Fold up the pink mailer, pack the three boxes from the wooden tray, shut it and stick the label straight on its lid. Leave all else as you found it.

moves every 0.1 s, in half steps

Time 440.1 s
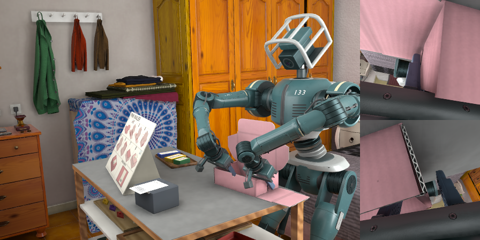C510 R544623616544574551436486575052e523553657 L579627578550576542437499577002e617552536

R500502500
hold
R498502501500500500460
R498502501500500500460
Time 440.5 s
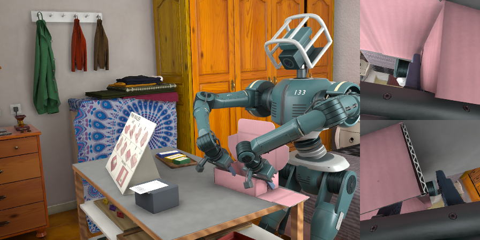C510 R545623616544574551436486575052e523553657 L579627578550576542437499577002e617552536

R498502501500500500460
R498500501501500502460
R495502504501500502466
hold
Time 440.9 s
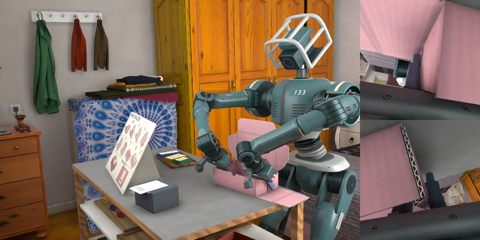C510 R544623616544574551436486576016e523553657 L579627578550576542436499577002e617552536

hold
hold
L497506500499500496500
hold
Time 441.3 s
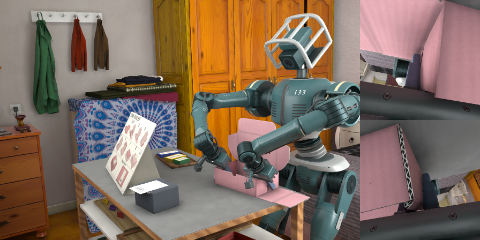C510 R544623616548574546437492577009e522553659 L579627578549576543436498576002e618552536

R501508504508494506500
R501508504503494503500
R501506504497494500500
R501506504495494497500
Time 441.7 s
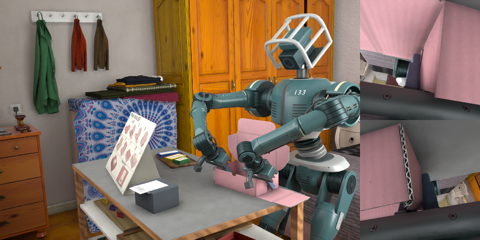C510 R544623616550575544437497577008e521554661 L579627578550576543436499577002e617552536

R501504502495496497500
R501502502496496498500
hold
hold
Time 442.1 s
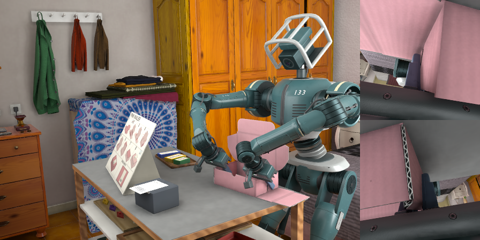C510 R544623616551575543437499577008e521554662 L579627578550576542436499577002e617552536

R500500500499496498509
R500502500
R501508502
R501518502e501504494
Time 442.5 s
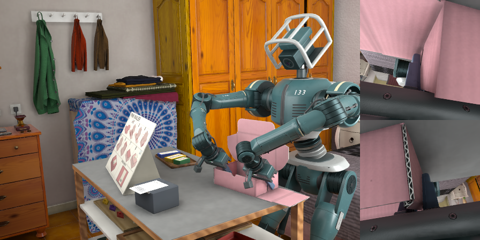C510 R544624616551575542436500577009e521554662 L579627578550576542436499577002e617552536

R501528502501498502509
R501536502504498502500
R501540504508498504500
R501542507511498504509
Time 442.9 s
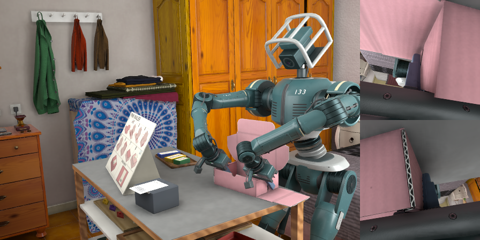C510 R544625615548576543436497577010e522554660 L579627578550576543436499577002e617552536

R502540506504498499500 L499506498
R504534505499498493500
R505532506501498492500
hold
